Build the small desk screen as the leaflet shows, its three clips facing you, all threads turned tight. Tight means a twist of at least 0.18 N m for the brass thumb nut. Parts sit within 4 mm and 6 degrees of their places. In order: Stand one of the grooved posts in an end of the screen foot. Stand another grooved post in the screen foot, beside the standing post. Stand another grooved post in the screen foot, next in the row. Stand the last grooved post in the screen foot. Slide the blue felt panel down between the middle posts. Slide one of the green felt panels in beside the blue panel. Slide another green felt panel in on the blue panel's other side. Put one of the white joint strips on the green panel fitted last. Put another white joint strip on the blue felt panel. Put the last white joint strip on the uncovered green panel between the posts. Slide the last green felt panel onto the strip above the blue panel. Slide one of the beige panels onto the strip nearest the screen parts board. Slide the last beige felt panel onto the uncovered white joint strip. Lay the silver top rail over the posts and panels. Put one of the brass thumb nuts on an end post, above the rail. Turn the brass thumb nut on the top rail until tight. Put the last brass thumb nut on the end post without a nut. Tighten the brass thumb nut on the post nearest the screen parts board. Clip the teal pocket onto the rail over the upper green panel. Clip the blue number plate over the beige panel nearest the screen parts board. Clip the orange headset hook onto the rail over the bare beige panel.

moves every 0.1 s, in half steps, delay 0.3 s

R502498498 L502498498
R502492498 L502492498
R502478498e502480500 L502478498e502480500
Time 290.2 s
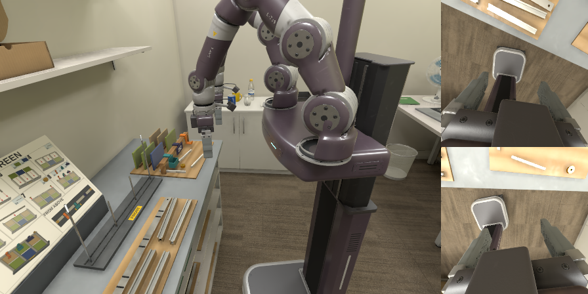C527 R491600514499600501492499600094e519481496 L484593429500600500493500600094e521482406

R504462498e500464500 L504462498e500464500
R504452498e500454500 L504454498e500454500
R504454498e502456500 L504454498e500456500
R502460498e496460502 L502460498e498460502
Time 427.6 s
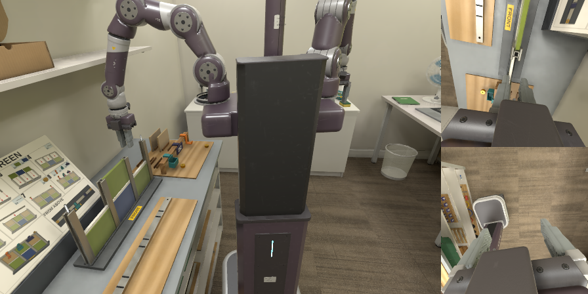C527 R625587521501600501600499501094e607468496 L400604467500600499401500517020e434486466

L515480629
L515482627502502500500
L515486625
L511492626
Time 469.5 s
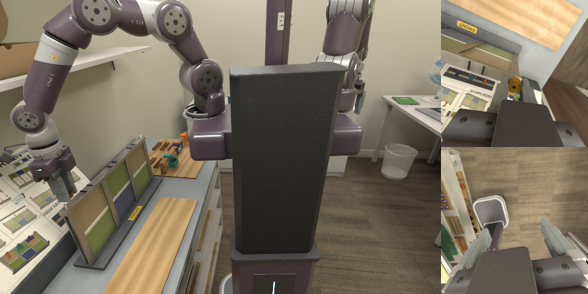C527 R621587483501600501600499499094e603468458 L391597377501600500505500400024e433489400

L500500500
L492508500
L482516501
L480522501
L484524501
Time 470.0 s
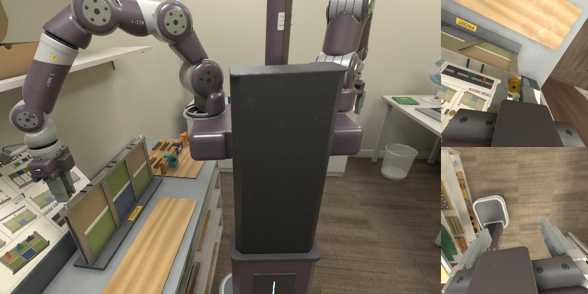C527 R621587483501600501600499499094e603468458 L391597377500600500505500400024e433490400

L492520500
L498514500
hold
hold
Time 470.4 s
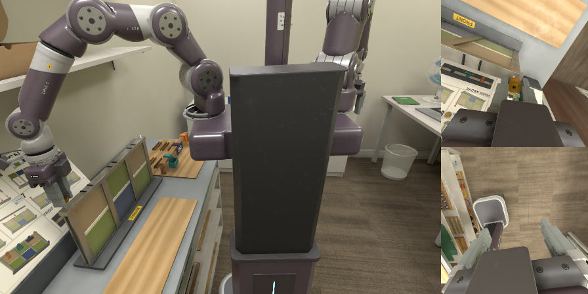C527 R621587483501600501600499499094e603468458 L387602377501600500505500400024e429495399

L500500500
hold
hold
L502502500
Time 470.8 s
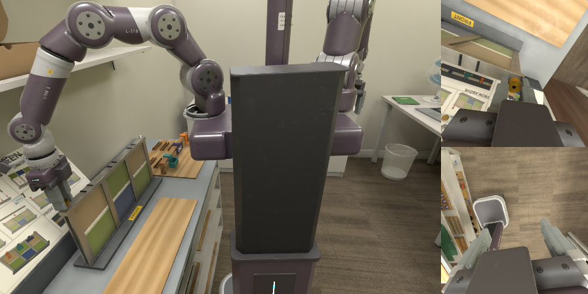C527 R622587483501600501600499499094e603468458 L387604377500600500505500400024e428496399

L502506500500508500500
L500506500500546500500
L500502498500590500500
L500502498500612500500
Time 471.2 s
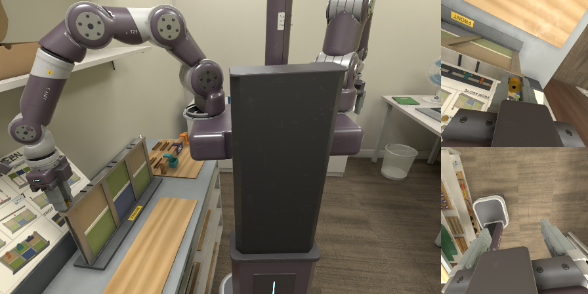C527 R621587483501600501600499499094e603468458 L387605377500600500503500400024e428496398

L500502500498616500500
L500502500498618500500
L500502500500618500500
L500502500500620500500
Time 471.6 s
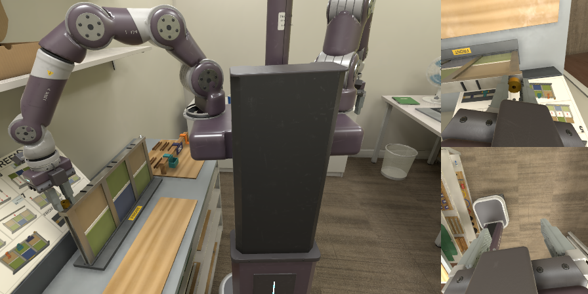C527 R622588483501600501600499499094e603468458 L387605377500600500435500424024e428496398

L502502500500620500500
L502502500500618500500
L502502500500618500500
L502502500500618500500
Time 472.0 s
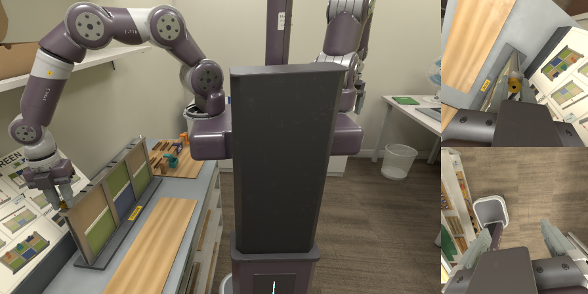C527 R622587483501600501600499499094e603468458 L387605377500600500401500488024e428496398

L502502500500618500500
L502502500500618500500
L502502500500618500500
L502502500500618500500
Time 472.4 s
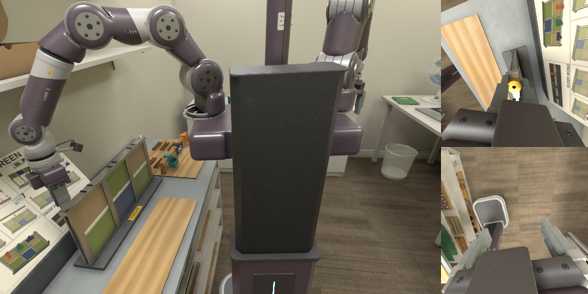C527 R621587483501600501600499499094e603468458 L386605377500600500434500575024e428496398

L502502500500620500500
L502502500500620500500
L504502498500620500500
L504502498500616500500
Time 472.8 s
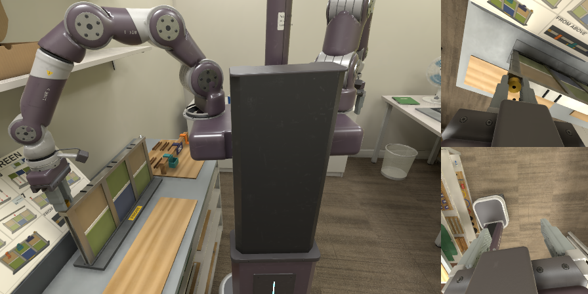C527 R621587483501600501600499499094e603468458 L386605377500600500513500599024e428496398

L502502498500616500500
L502502498500618500500
L502502498500618500500
L502502498500618500500
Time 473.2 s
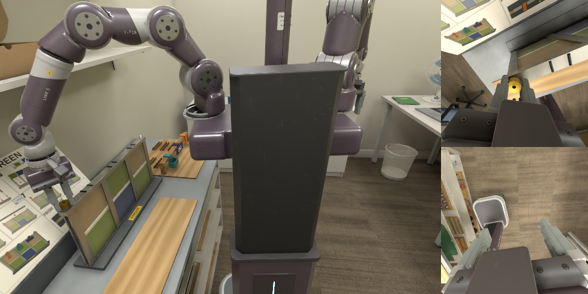C527 R621587483501600501600499499094e603468458 L386605378500600500577500563024e428496398

L502502498500618500500
L502502498500618500500
L502502498500612500500
L502502498500570500500
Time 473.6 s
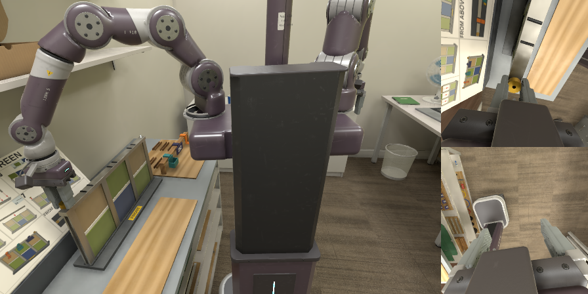C527 R622587483501600501600499499094e603468458 L387605378500600500599500483024e427496398

L502502498500526500500
hold
hold
L500502498500500500510
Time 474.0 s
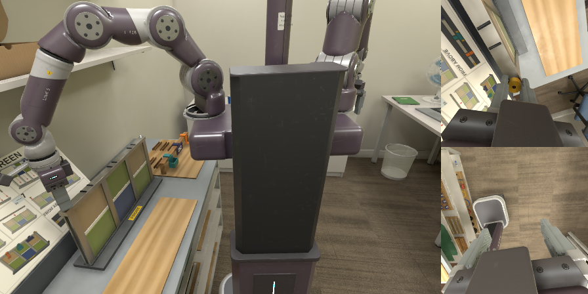C527 R622587483501600501600499499094e603468458 L387605378500600500570500428024e427496398

L500502498500500500508
hold
hold
L502498502500492500500
L502498502500452500500
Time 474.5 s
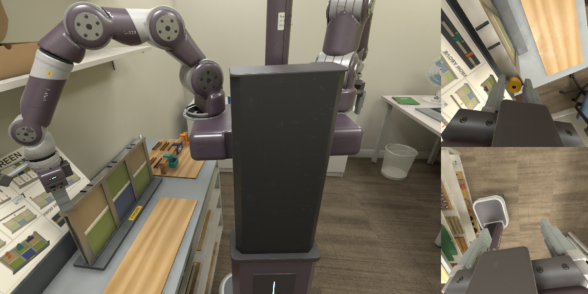C527 R621587483501600501600499499094e603468458 L387605377500600500569500428032e427496398

L502498502500408500500e502504504
Re502500500 L502498500500386500500
L502498500500382500500
L500498500500380500500
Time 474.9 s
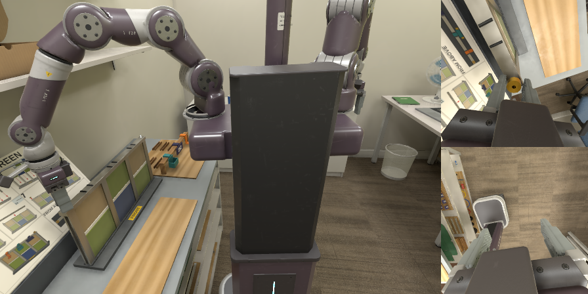C527 R621587483501600501600499499094e603468458 L387605377500600501584500446032e428497398

L502500502500382498500
L502498502500382498500
L502498500500380500500
L500498500500380500500e504502504
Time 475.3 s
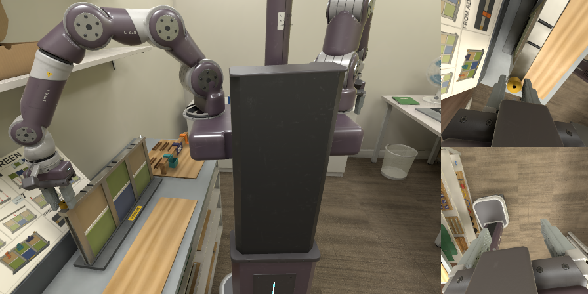C527 R621587483501600501600499499094e603468458 L387605377500600501596500529032e427496398

Re502500500 L500498500500380500500
L502498502500380500500
L502498502500382500500
L502500502500382500500
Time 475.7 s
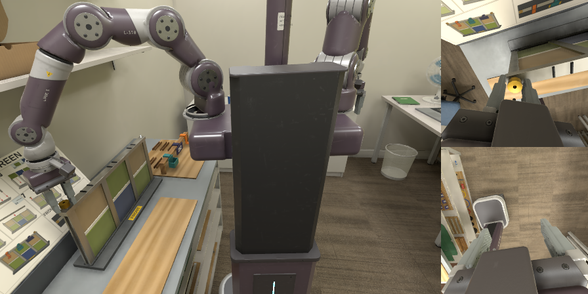C527 R621587483501600501600499499094e603468458 L387605377500600500549500587032e428496398

L500496500500382500500
L502498500500380500500
L502498500500380500500
L502498502500382500500e502504504
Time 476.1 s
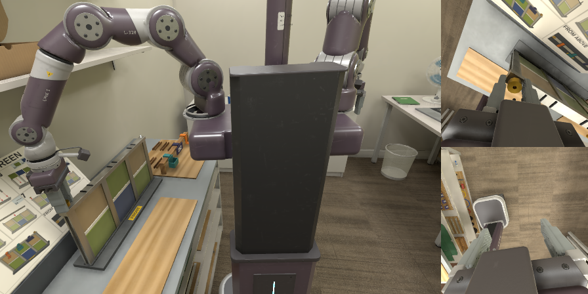C527 R621587483501600501600499499094e603468458 L387605377500600500454500589032e427496398

Re500502498 L502498502500382500500
L502498500500382500500
L500498500500380500500
L502500502500380500500
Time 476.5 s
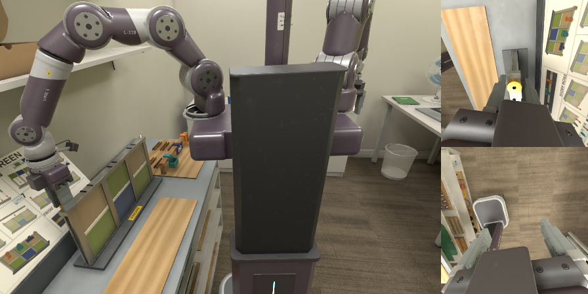C527 R621587483501600501600499499094e603468458 L387605377500600500405500532032e428496398

L500498502500380500500
L500498500498380500500
L502498500498380500500
L502498502500382500500
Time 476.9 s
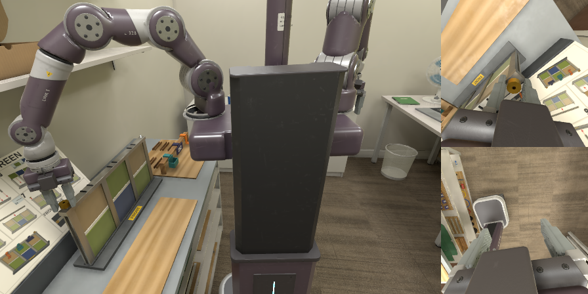C527 R621587483501600501600499499094e603468458 L387605377501600500421501439032e427496398

L502498502500390500483
L502498500500430500500
L502498500498474500500
hold
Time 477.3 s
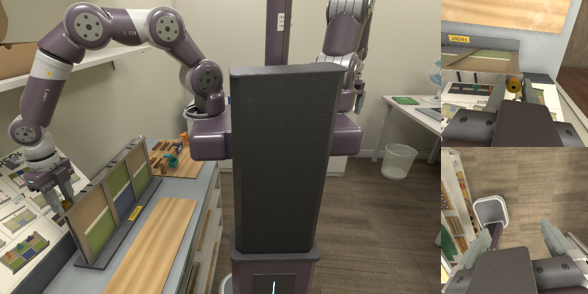C527 R621587483501600501600499499094e603468458 L387605377501600500485500401032e427496398

L502498500500508500500
L502498500500550502500
L502498500500594502500
L502498500500616500500
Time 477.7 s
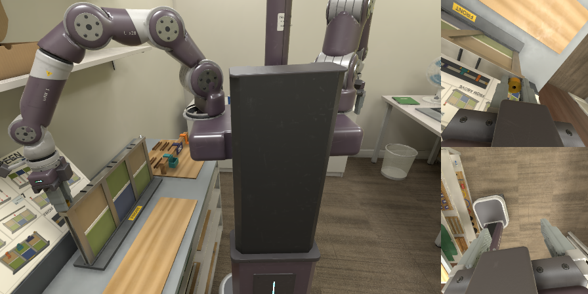C527 R621587483501600501600499499094e603468458 L387605377501600500517500401024e427496398

L502498500500622500500
L502498500500622500500
L502498500500622500500
L502498500500620500500
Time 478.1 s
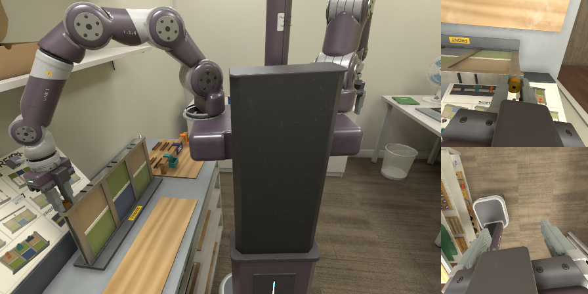C527 R621587483501600501600499499094e603468458 L387605377501600500451500413024e427496398

Re500500500 L502498500500620500500e504506502
L502498500500620500500
L502498500500622500500
L502498500500620500500
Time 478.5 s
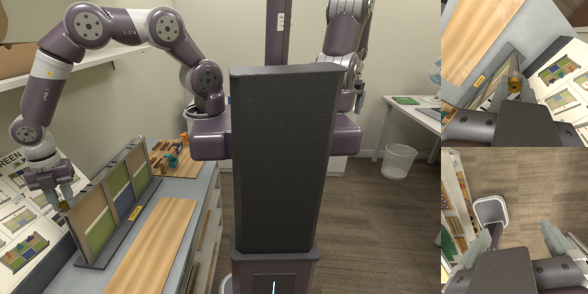C527 R621587483501600501600499499094e603468458 L387605377500600500404500473024e427496398

L502498500500622500500
L502498500500622500500
L502498500500622500500
L502498500500622500500
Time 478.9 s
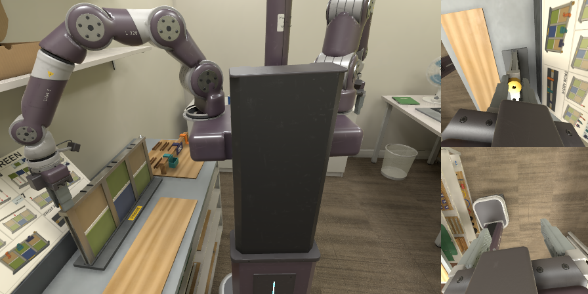C527 R621587483501600501600499499094e603468458 L387605377500600500424500565024e428496398

L502498500500622500500
L502498500500620500500
L502498500500620500500
L502498500500620500500
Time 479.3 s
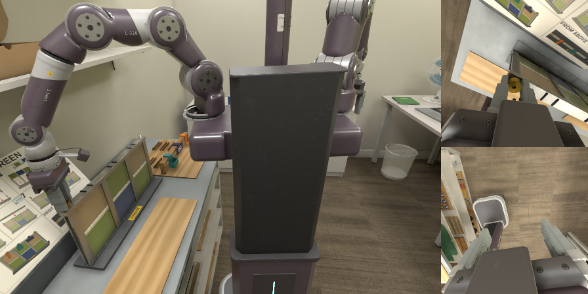C527 R621587483501600501600499499094e603468458 L386605377500600500493500600024e428496398

L502498500500622500500
L502498498500622500500
L502498498500622500500
L502498498500622500500
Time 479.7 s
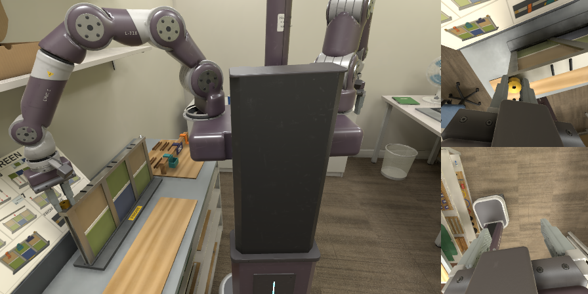C527 R621587483501600501600499499094e603468458 L387605378500600500579500561024e428497398

L502498498500614500500
L502498498500572500500
hold
hold
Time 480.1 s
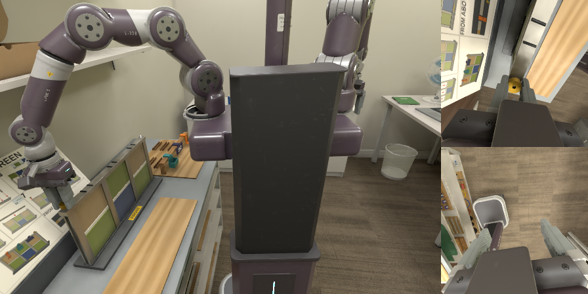C527 R621587483501600501600499499094e603468458 L387605378500600501597500477024e428497398

L502498498500500500500
hold
hold
L502498498500498500510
L502498498500498500508
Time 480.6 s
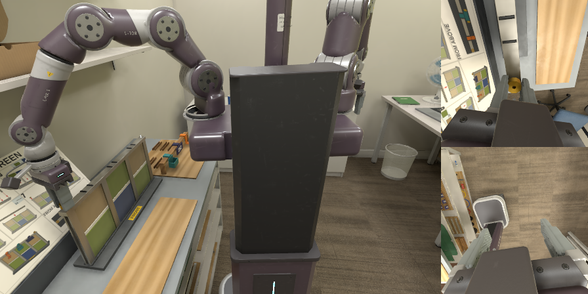C527 R621587483501600501600499499094e603468458 L387605378500600501590500457024e428497398

hold
hold
L500498502500492500500
L500498502500452500500
L502498502500406500500
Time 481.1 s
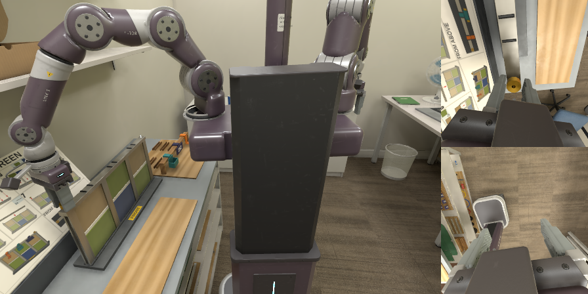C527 R621587483501600501600499499094e603468458 L387605377500600501590500457032e428497398

L502498502500384500500
L502498500500380500500
L502498500500380498500
L502500500500378498500
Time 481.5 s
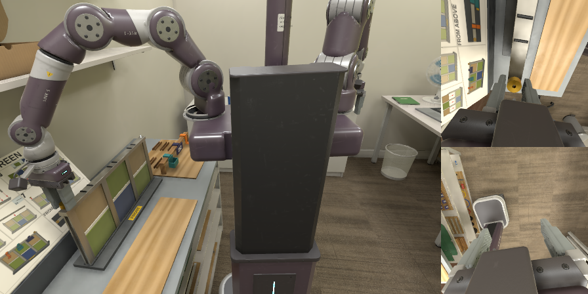C527 R621587483501600501600499499094e603468458 L387605377500600501600500490032e428496398

L500500502500378500500
L500498502500378500500
L502498502500378500500
L502498500500380500500
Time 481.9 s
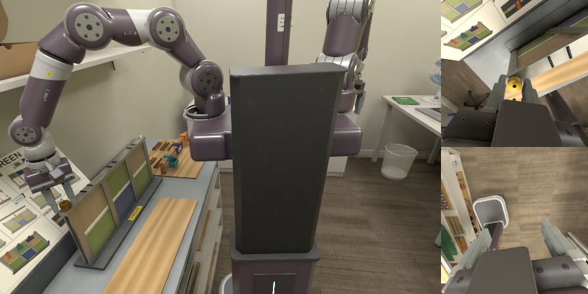C527 R621587483501600501600499499094e603468458 L387605377500600501570499571032e428496398

L502498500500380500500
L502498502500378500500
L502498502500380500500
L500498500500378500500
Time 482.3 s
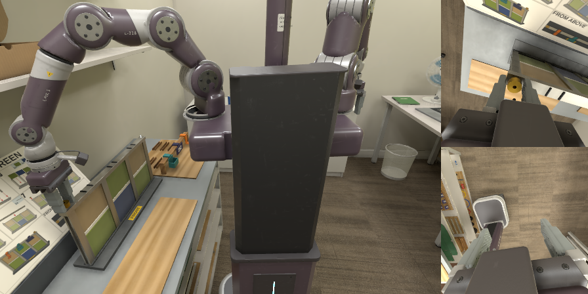C527 R621587483501600501600499499094e603468458 L387605377500600500478500598032e428496398

L502498500500378500500
L502498502500380500500
L502498502500380500500
L500498500500380500500
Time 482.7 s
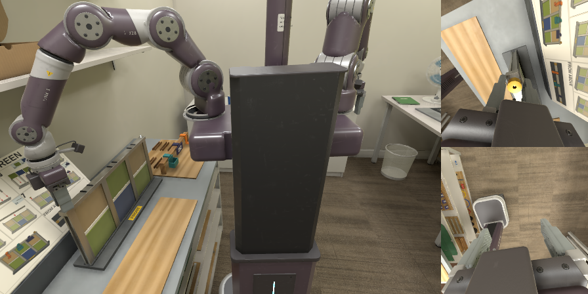C527 R621587483501600501600499499094e603468458 L387605377500600500416500554032e427496398

L500498500500380500500
Re500500502 L502498500500380500500e506506502
L502500500500378500500
L502498502498380500500
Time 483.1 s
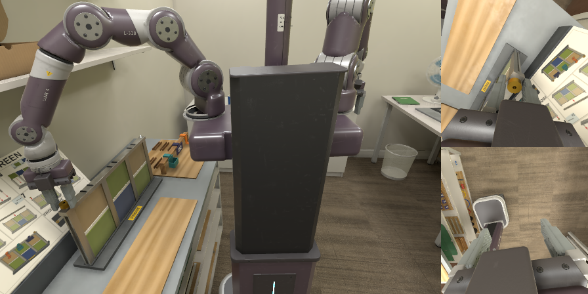C527 R621587483501600501600499499094e603468458 L387605377501600500405501469032e427496398

L502498502498378500500
L500498502500386500483
L502500500500426500500
hold
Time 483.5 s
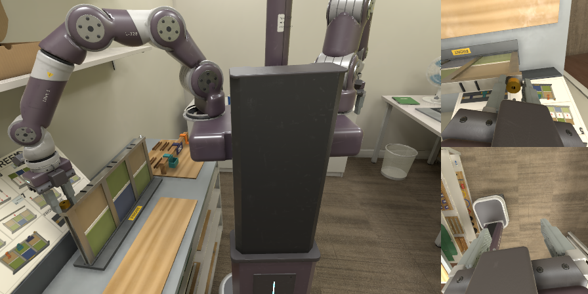C527 R621587483501600501600499499094e603468458 L387605377501600500464500407032e428497398

hold
L502500500500508500500
L502500500500550500500
L502500500500594500500
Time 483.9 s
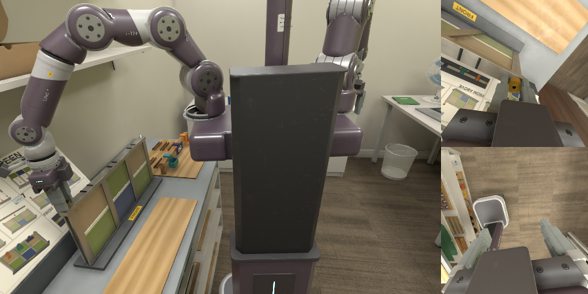C527 R621587483501600501600499499094e603468458 L387605377501600500518500402024e428497398

L502500500500616500500
L502500500500620500500
L502500500500620500500
L502500500500620500500
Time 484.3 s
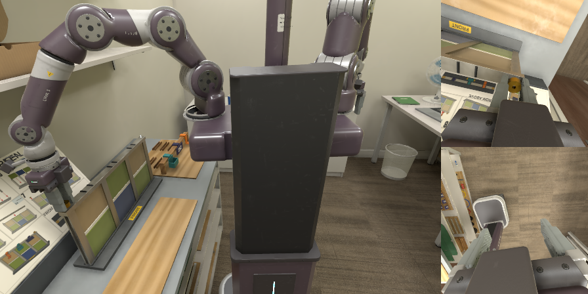C527 R621587483501600501600499499094e603468458 L387605377501600500483500401024e428497398

L502500500500622500500
L502500500500620500500
L502500500500622500500
L502500500500622500500
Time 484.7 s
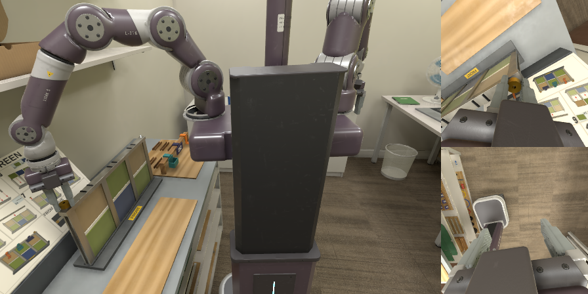C527 R621587483501600501600499499094e603468458 L387605377501600500413500451024e428497399

L502500500500622500500
L502500500500622500500
L502500500500620500500
L502500500500620500500
